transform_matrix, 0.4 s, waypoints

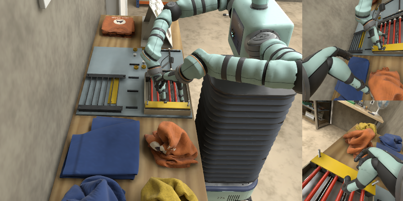R 382 154 84, -39 0 -92, 5 100 -2, 30, tips 13 10 91, 13 68 92, 5 37 62. L 392 333 261, 0 0 -100, -77 64 0, 81, tips 13 10 103, 18 -89 104, 3 -90 105. Base. Camera 500 1143 927, -4 -75 -66, -100 1 5
right matrix: -0.919 0.049 -0.390 0.382 0.053 0.999 0.000 0.154 0.390 -0.021 -0.921 0.084; gripper: 0.030; thumb: 0.013 0.010 0.091; index: 0.013 0.068 0.092; middle: 0.005 0.037 0.062
left matrix: -0.644 -0.765 -0.001 0.392 -0.765 0.644 0.000 0.333 0.000 0.001 -1.000 0.261; gripper: 0.081; thumb: 0.013 0.010 0.103; index: 0.018 -0.089 0.104; middle: 0.003 -0.090 0.105
base: 0.000 0.000 0.000

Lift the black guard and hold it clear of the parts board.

right matrix: -0.834 0.481 -0.271 0.461 0.476 0.875 0.088 0.098 0.280 -0.055 -0.958 0.079; index: 0.013 0.069 0.092; middle: 0.005 0.037 0.063
left matrix: -0.644 -0.765 -0.002 0.392 -0.765 0.644 0.001 0.333 0.000 0.002 -1.000 0.261
